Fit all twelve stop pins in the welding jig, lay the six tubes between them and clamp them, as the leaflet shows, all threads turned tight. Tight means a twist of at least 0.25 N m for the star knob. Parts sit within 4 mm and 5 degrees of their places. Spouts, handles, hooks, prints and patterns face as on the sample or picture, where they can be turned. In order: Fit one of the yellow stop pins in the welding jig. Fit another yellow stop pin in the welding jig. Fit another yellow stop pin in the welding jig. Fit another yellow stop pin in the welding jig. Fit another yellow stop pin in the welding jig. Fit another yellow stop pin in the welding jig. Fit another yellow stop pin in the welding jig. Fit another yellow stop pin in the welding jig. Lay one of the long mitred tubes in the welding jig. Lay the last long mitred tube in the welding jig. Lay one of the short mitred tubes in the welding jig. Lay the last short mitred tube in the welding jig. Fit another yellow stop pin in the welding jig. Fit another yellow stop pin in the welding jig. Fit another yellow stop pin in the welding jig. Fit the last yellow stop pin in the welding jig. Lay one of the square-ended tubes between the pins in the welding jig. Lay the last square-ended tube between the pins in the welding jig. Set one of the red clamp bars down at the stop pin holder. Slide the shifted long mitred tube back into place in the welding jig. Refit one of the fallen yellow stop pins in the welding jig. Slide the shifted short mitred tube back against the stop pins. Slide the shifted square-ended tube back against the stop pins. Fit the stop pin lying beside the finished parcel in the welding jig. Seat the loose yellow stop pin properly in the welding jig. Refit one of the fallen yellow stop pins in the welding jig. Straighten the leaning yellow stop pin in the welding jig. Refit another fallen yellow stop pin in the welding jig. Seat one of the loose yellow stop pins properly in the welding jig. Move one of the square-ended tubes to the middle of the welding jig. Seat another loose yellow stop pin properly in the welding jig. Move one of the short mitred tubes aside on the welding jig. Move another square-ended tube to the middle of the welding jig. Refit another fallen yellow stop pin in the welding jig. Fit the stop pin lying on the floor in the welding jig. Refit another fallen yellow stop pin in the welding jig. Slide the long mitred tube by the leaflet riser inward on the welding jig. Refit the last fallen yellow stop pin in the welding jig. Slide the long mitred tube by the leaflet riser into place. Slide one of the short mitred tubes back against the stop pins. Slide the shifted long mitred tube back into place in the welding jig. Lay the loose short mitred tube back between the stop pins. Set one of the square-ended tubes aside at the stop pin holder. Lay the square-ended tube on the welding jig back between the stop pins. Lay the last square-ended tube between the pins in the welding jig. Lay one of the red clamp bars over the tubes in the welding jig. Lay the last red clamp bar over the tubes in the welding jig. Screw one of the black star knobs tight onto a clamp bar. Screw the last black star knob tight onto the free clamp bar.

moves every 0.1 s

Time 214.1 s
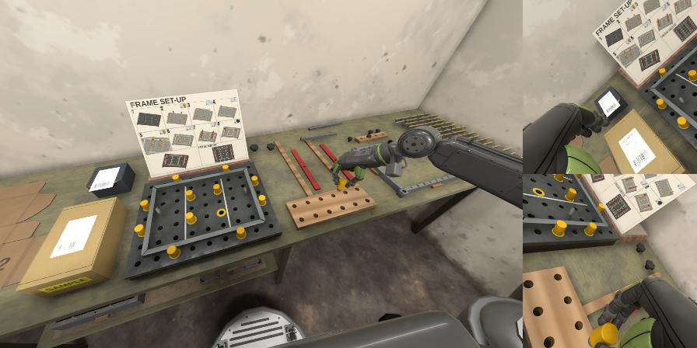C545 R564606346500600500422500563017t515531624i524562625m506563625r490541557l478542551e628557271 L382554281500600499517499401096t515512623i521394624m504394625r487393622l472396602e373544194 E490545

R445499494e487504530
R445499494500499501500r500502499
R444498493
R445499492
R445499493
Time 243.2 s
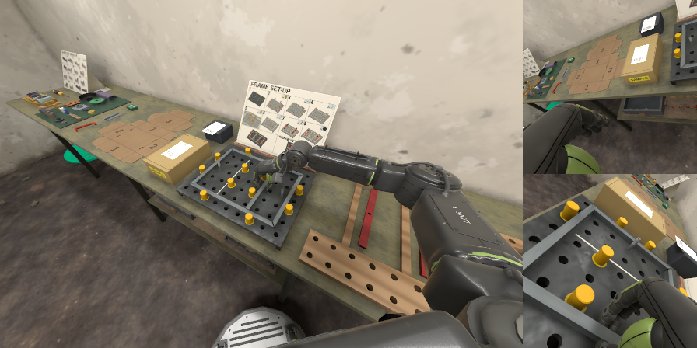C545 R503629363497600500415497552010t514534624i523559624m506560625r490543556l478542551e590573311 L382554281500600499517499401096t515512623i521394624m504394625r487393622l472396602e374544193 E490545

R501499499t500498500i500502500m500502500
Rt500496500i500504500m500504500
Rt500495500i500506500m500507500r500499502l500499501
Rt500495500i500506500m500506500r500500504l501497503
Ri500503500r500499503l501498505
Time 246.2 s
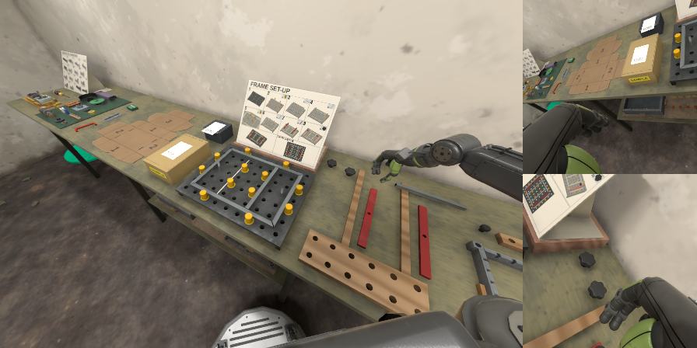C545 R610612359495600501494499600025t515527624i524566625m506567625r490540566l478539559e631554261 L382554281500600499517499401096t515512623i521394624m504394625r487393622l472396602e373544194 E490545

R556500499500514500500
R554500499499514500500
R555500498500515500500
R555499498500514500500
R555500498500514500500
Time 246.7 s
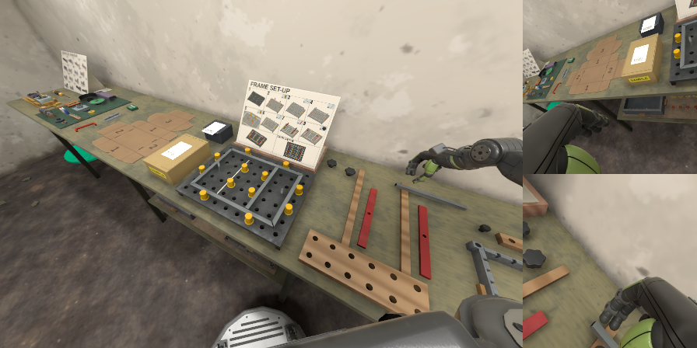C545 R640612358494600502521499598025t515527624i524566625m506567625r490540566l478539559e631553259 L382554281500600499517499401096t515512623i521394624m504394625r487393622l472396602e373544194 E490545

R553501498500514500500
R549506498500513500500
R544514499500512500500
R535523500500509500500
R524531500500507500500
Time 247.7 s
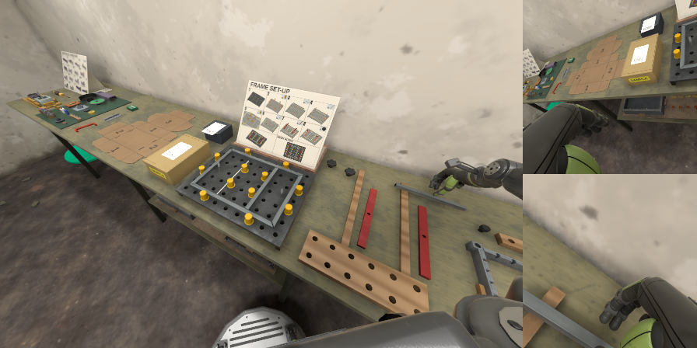C545 R669630357494600503545500589025t515527624i524566625m506567625r490540566l478539559e628559270 L382554281500600499517499401096t515512623i521394624m504394625r487393622l472396602e373544193 E490545

hold
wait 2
R499499500
R497499501
hold
hold
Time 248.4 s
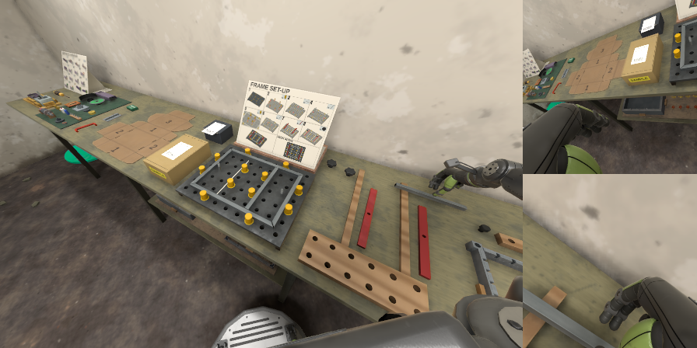C545 R668630357494600503545500589025t515527624i524566625m506567625r490540566l478539559e628559270 L382554281500600499517499401096t515512623i521394624m504394625r487393622l472396602e373544193 E490545

hold
R499503499
R500507498
R500512499
R499514499
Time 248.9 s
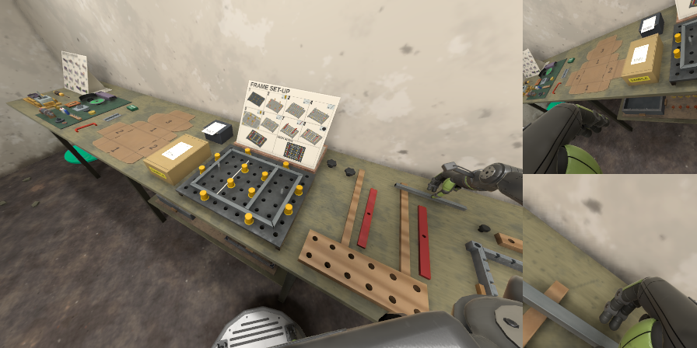C545 R668634357494600503546500589025t515527624i524566625m506567625r490540566l478539559e628560270 L382554281500600499517499401096t515512623i521394624m504394625r487393622l472396602e373544193 E490545

R499513500
R499510500
hold
hold
R500499500
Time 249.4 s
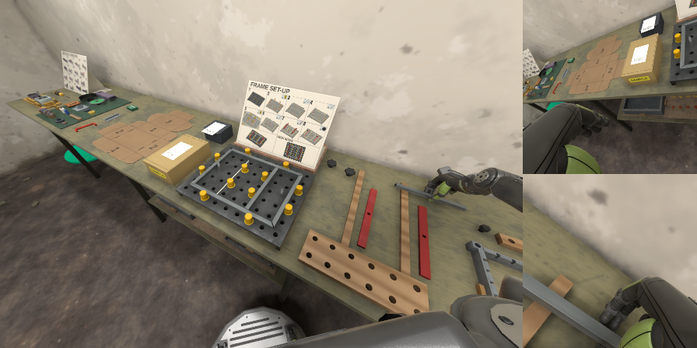C545 R668638357494600503546500589025t515527624i524566625m506567625r490540566l478539559e627562272 L382554281500600499517499401096t515512623i521394624m504394625r487393622l472396602e373544193 E490545

hold
hold
Rt500504501i500497501m500495500
hold
Rt500504500i500496500m500495500
Rt500506500i500494500m500494500
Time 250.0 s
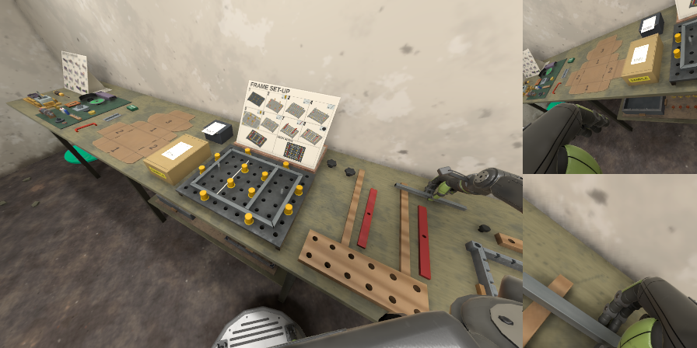C545 R668638357494600503546500589017t515530625i524563626m506562625r490540566l478539559e627562272 L382554281500600499517499401096t515512623i521394624m504394625r487393622l472396602e373544193 E490545

Rt500506500i500494500m500495500
Rt500505500i500495500m500494500
Rt500503499i500498499m500498499
Rt501509497i499496499m499496498r500500499
Rt501516494i499494497m499493496r500500497l501500497
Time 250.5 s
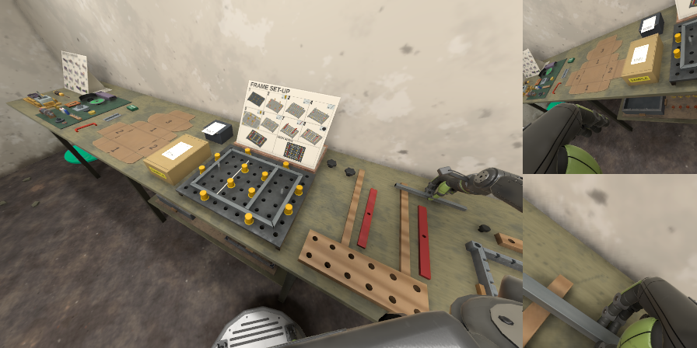C545 R668638357494600503545500589011t515533625i524559626m506559626r490540565l478539559e627562272 L382554281500600499517499401096t515512623i521394624m504394625r487393622l472396602e373544193 E490545

Rt502520493i498491497m499491496
R499497499r500500497
R499490500m500490496r500500497l501501498
R499480500l501501498
R500467500r500500497l500500498
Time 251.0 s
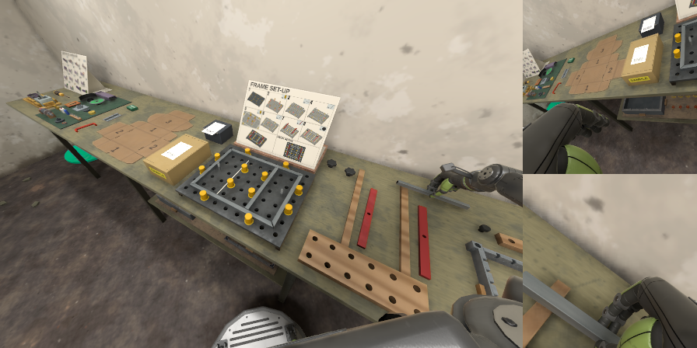C545 R668633357494600503545500589010t515534624i523559626m507558626r490540561l479540555e627561270 L382554281500600499517499401096t515512623i521394624m504394625r487393622l472396602e373544193 E490545

R499457499t501518494r500500497l500500498
R498452500
R493454500499498500500r499501498l500501498
R478463502499495500500
R461475505500492500500
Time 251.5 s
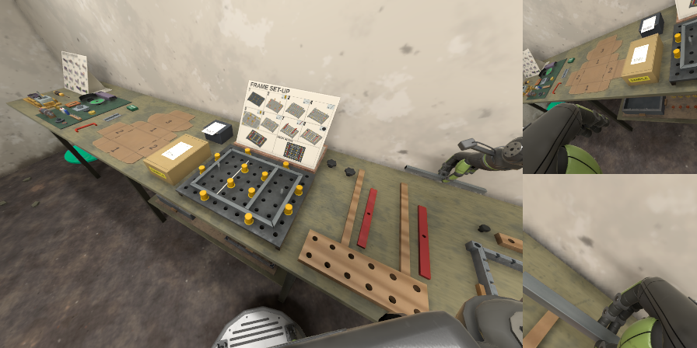C545 R664612357494600502543501590010t515534625i523559626m507558626r490541558l479541552e630555264 L382554281500600499517499401096t515512623i521394624m504394625r487393622l472396602e373544193 E490545

R450487506500489500500r500501498l500501498
R445495506500488500500
R443499507500487500500
R444499507500487500500r500502499
R443499507500487500500
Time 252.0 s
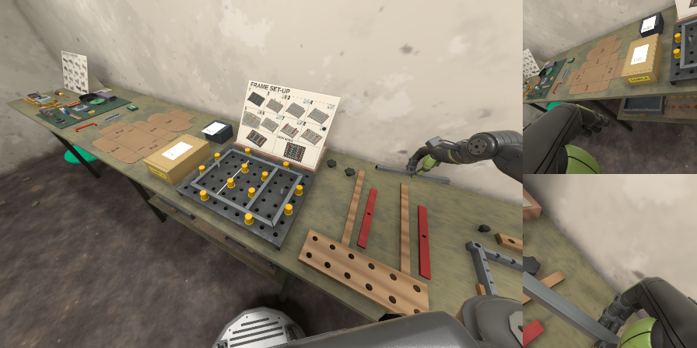C545 R633609361495600501520500598010t515534625i523559626m507558626r490542556l478542551e631553261 L382554281500600499517499401096t515512623i521394624m504394625r487393622l472396602e373544193 E490545

R443499506500488500500
R443499506500488500500
R443499507500487500500
R444498507500487500500
R443498507500488500500
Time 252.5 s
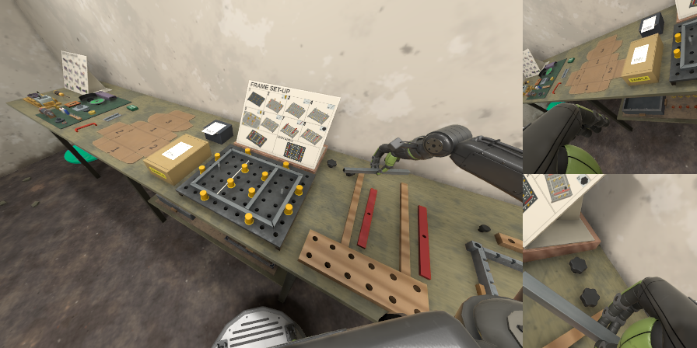C545 R603609365495600500497500600010t515534625i523559625m507558626r490543555l478542551e629556267 L382554281500600499517499401096t515512623i521394624m504394625r487393622l472396602e373544193 E490545

R445499506500488499500e493504522
R444499506500488499500e491503525
R444498507500488500500e489503526
R444499506500487500500
R444498506500487500500
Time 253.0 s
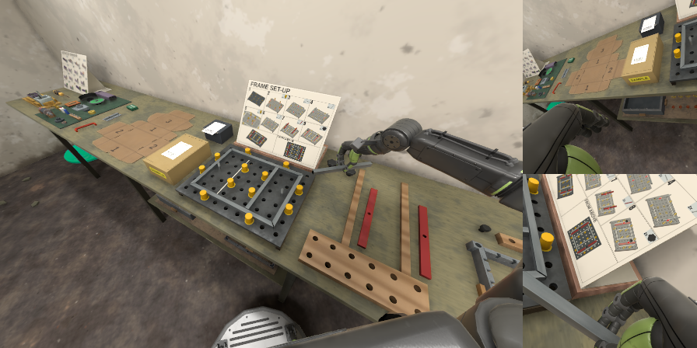C545 R573609368497600499474500596010t515534625i523559625m507558626r490543555l478542551e624558280 L382554281500600499517499401096t515512623i521394624m504394625r487393622l472396602e373544193 E490545

R445499506500488500500
R444499506500488500500
R444499506501488500500
R444498506501488500500
R444498506501488500500e471503531
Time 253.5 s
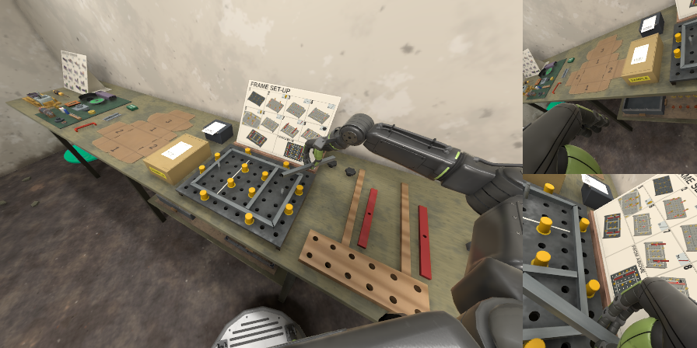C545 R546609372497600498455500589010t515534625i523559625m507558626r490543555l478542551e612562296 L382554281500600499517499401096t515512623i521394624m504394625r487393622l472396602e373544193 E490545

R445498506500487500500e469501530
R445499505500487500500e466501529
R445499505501488500500
R445498506501488500500
R445498506501488500500
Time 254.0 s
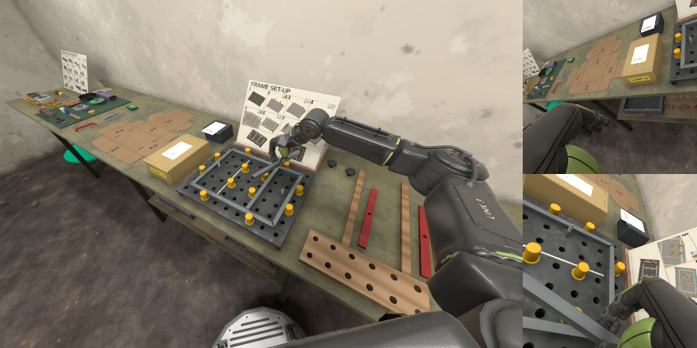C545 R516609375498600498435500576010t515534625i523559625m507558626r490543555l478542551e594563312 L382554281500600499517499401096t515512623i521394624m504394625r487393622l472396602e373544193 E490545

R445498505501488500500
R445498505501488500500
R446498505501488500500e452498516
R446498505501488500500
R448500505501488500500
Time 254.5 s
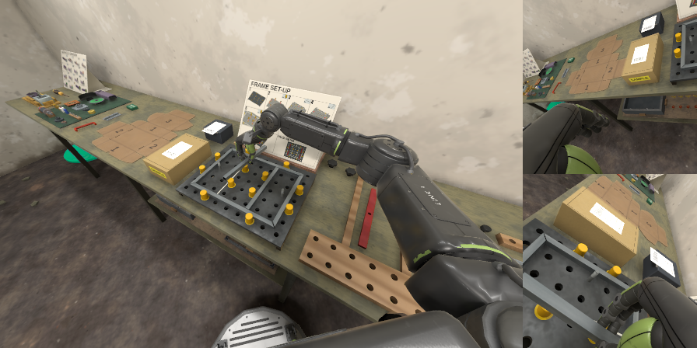C545 R487609379500600499420500560010t515534625i523559625m507558626r490543555l478542551e568563321 L382554281500600499517499401096t515512623i521394624m504394625r487393622l472396602e374544193 E490545

R456510504501490500500
R468521503501493500500
R483524502501496501500t502518494i499492497m499490495
R495519500
R502510500
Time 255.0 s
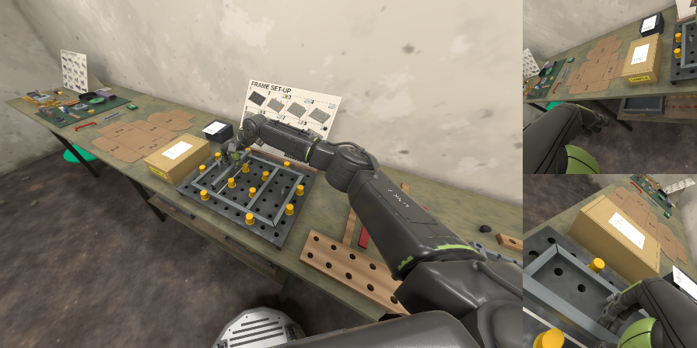C545 R472619380499600499413500550010t515534625i524558625m507558626r490543555l478542551e552568322 L383554281500600499517499401096t515512623i521394624m504394625r487393622l472396602e374544193 E490545

R502503499500500500500
hold
hold
hold
hold
R503498499
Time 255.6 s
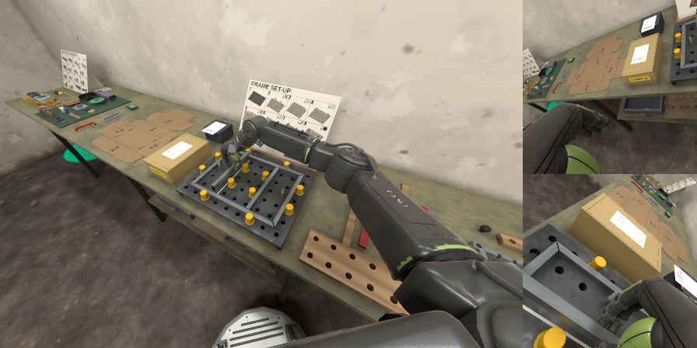C545 R472620380500600499413500550010t515533625i524558625m507558626r490543555l478542551e552569321 L383554281500600499517499401096t515512623i521394624m504394625r487393622l472396602e374544193 E490545

R504498499
hold
hold
hold
R500503499501500501500
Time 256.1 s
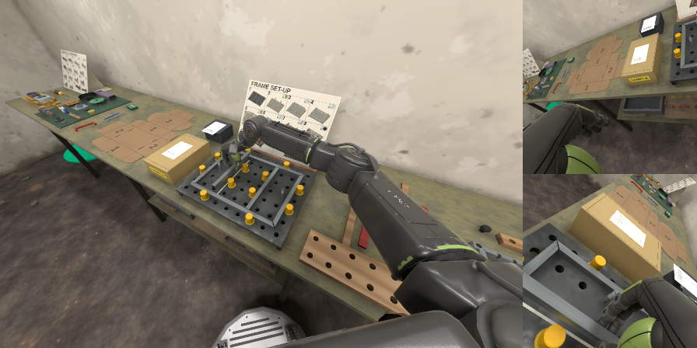C545 R472620380499600499413500550010t515533625i524558625m507558626r490543555l478542551e552569322 L383554281500600499517499401096t515512623i521394624m504394625r487393622l472396602e374544193 E490545

R500507499502499502500
R501511499
R501512499
R501512499
R502511499
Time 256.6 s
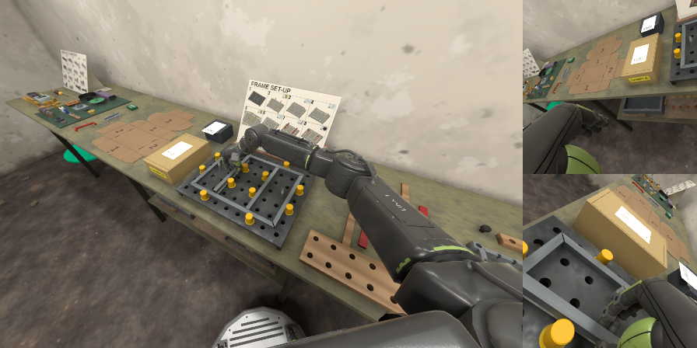C545 R472626380498600501413498549010t515533625i524558625m507558626r490543555l478542551e552573321 L383554281500600499517499401096t515512623i521394624m504394625r487393622l472396602e374544193 E490545

R503508498e500501500
R503505498
R502502499
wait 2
Rt502514496i499495498m499492496
Rt501505499i500498500m499497499
Rt500499500i500501500m500501500
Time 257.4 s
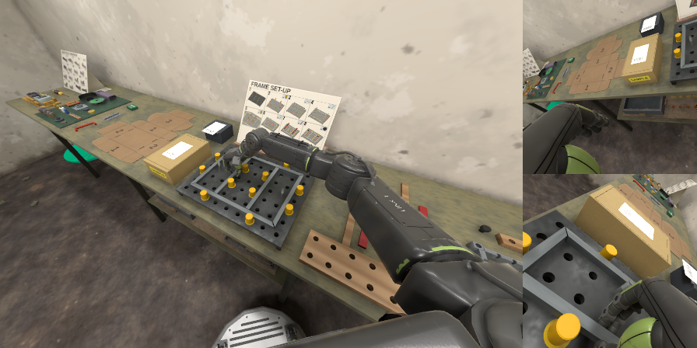C545 R473629380498600501413498549010t515533625i524559625m507558626r490543555l478542551e553574320 L383554281500600499517499401096t515512623i521394624m504394625r487393622l472396602e374544193 E490545

Rt500497500i500503500m500503500
Rt500495500i500505500m501505500
Rt500487499i500514499m500515499r500498504l500498504
Rt500490500i500511500m500512500r500499503l500499503
Rt500494500i500507500m499508500r500498507l501498506
